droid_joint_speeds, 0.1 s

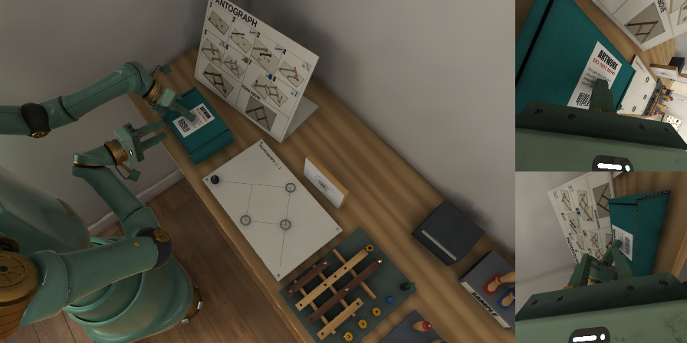R joints 40 7 -85 100 -1 -117 34, 459 14 151, 96 -11 -26, -26 0 -97, 40. L joints 36 7 -28 77 66 -80 -123, 567 34 80, 33 -56 -76, 6 -79 61, 0. Torso joints 380. Base. Camera 299 -577 955, 28 33 -90, 68 -73 -6

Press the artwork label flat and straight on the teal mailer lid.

[0.29, 0.72, -0.16, 0.89, 0.19, 0.16, -0.17, 0.49, 0.03, 0.02, 0.01, 0.09, 0.04, -0.12, 0.11, 1.00, -0.005, 0.000, 0.000, 0.00]
